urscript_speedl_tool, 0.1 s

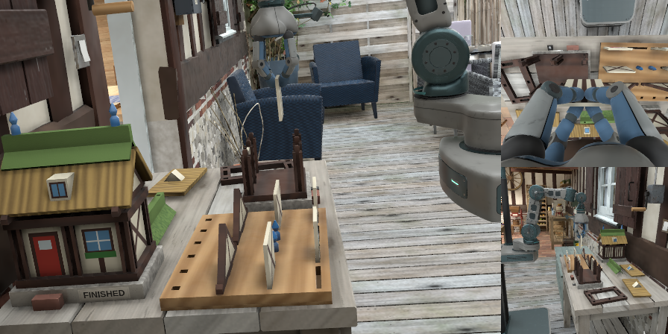R 46 152 1320, 0 100 -1, -77 -1 -64, 10, tips 0 -14 155, 14 0 156, 0 15 156, -15 0 156. Base. Camera 460, -2 25 97, 100 10 0

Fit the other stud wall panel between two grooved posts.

speedl(in_tool([-0.233, -0.049, 0.045, 0.00, 0.00, 0.00]), a=5)
rq_move(255)
set_thumb([0.000, 0.000, 0.000])
set_index([0.000, 0.000, 0.000])
set_middle([0.000, 0.000, 0.000])
set_ring([0.000, 0.000, 0.000])
set_base([0.000, 0.000, 0.00])
